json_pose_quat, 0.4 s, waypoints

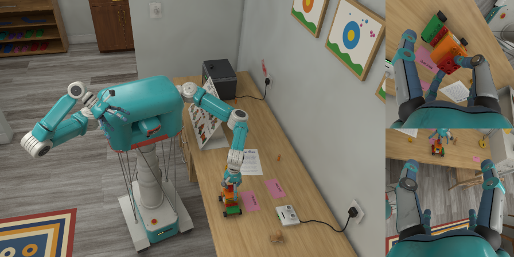R 315 -182 533, 51 55 -67, 62 -77 -16, 126, tips 0 -73 123, 72 0 123, 0 72 123, -72 0 123. L 556 270 145, 0 -1 -100, -25 -97 1, 24, tips 0 19 122, 75 0 122, 0 -19 122, -81 0 120. Base. Camera 1360 -334 1412, -67 32 -67, 43 90 1
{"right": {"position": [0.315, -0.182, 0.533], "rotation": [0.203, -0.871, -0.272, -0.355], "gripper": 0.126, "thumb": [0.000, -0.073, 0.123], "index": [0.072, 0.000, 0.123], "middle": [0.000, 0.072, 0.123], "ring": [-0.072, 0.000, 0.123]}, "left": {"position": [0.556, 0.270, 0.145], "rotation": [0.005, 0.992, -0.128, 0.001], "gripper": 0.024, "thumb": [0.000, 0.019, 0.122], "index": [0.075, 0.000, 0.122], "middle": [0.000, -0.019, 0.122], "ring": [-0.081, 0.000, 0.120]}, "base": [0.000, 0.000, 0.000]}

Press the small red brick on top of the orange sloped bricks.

{"right": {"position": [0.314, -0.182, 0.533], "rotation": [0.202, -0.871, -0.272, -0.355]}, "left": {"position": [0.556, 0.270, 0.137], "rotation": [0.004, 0.992, -0.125, 0.008], "gripper": 0.011, "thumb": [0.000, -0.011, 0.101], "index": [0.076, 0.000, 0.122], "middle": [0.000, 0.022, 0.085], "ring": [-0.086, 0.000, 0.117]}}
